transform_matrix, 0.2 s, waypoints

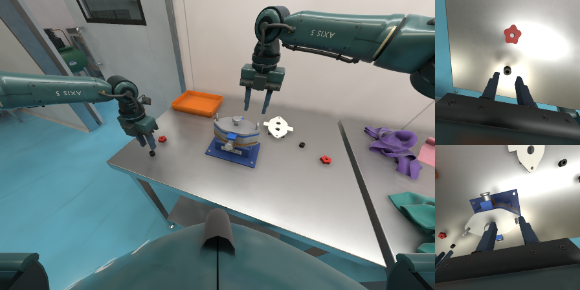R 531 -123 191, 0 0 -100, -34 -94 0, 46. L 496 259 59, 0 1 -100, -35 -94 -1, 34. Base. Head 0 45. Camera 111 0 437, 71 0 -70, 0 -100 0
right matrix: 0.939 -0.344 0.003 0.531 -0.344 -0.939 -0.001 -0.123 0.003 0.000 -1.000 0.191; gripper: 0.046
left matrix: 0.935 -0.354 0.000 0.496 -0.354 -0.935 0.005 0.259 -0.001 -0.005 -1.000 0.059; gripper: 0.034
base: 0.000 0.000 0.000
head: 0.001 0.780

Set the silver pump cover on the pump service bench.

right matrix: 0.931 -0.366 0.003 0.527 -0.366 -0.931 0.001 -0.069 0.002 -0.002 -1.000 0.191
left matrix: 0.935 -0.354 0.000 0.495 -0.354 -0.935 0.003 0.259 -0.001 -0.003 -1.000 0.058
head: -0.002 0.774
